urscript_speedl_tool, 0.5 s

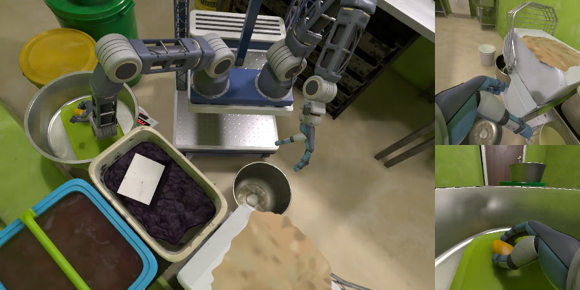R -440 1009 581, -74 66 10, 7 -7 100, 28, tips 13 17 105, 20 56 105, 5 58 106, -8 34 56. L 308 744 317, -70 58 -41, -66 -32 68, 81, tips 13 10 103, 18 -89 104, 3 -89 105, -11 -90 102. Camera 1520, 11 90 42, 99 -12 0

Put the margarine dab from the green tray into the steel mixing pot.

speedl(in_tool([0.025, 0.004, -0.026, 0.00, 0.00, 0.00]), a=5) # right
rq_move(246) # right
set_thumb([0.002, 0.011, -0.003]) # right
set_index([-0.001, -0.008, -0.001]) # right
set_middle([0.000, -0.005, -0.003]) # right
set_ring([0.000, 0.000, -0.007]) # right
speedl(in_tool([0.000, 0.000, 0.000, 0.00, 0.00, 0.00]), a=5) # left
rq_move(0) # left
set_thumb([0.000, 0.000, 0.000]) # left
set_index([0.000, 0.000, 0.000]) # left
set_middle([0.000, 0.000, 0.000]) # left
set_ring([0.000, 0.000, 0.000]) # left
